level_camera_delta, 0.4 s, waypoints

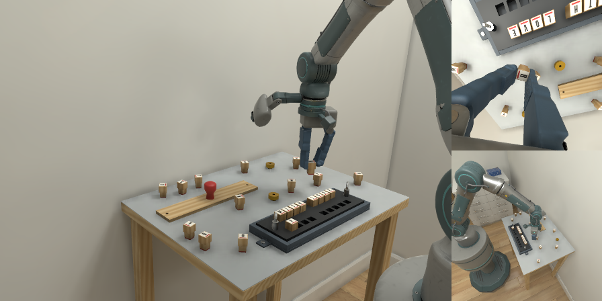R 220 403 1040, -1 100 1, -99 -1 -10, 19. Camera 494, 1 34 94, 100 -2 0

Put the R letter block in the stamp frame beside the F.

R470500381500567502481
